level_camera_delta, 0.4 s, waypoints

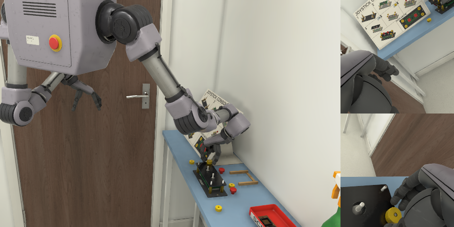R 213 619 1139, 0 100 0, -85 0 52, 30, tips 15 24 125, 22 69 126, 5 69 125, -11 40 66, -27 38 59. L -373 465 1307, 0 100 0, -94 0 -34, 96, tips 15 12 123, 26 -105 124, 5 -106 125, -16 -106 122, -40 -102 103. Base. Camera 1484, 2 34 94, 100 -6 0

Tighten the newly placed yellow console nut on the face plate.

R501500499500502500486t500509500i499492500m500496501r500500500l500500500 L500500500 B500500500
